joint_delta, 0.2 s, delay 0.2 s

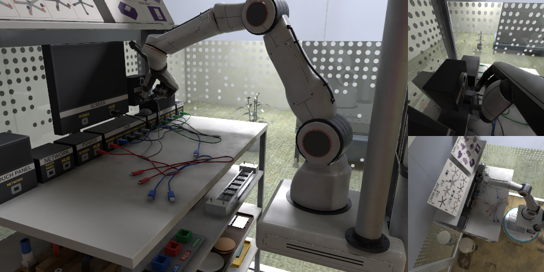R joints 12 25 85 -61 56 108, 768 -264 143, 53 -3 -85, -13 -99 -5, 3, tips 25 49 154, 26 82 157, 9 64 89, -14 61 79, -31 60 72. Torso joints 442. Base. Camera 2 884 415, 39 -87 -30, -91 -41 -1

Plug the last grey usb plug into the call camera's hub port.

R497507491494513505497t505527485i506475484m500500501r500501500l501499501 B500500500
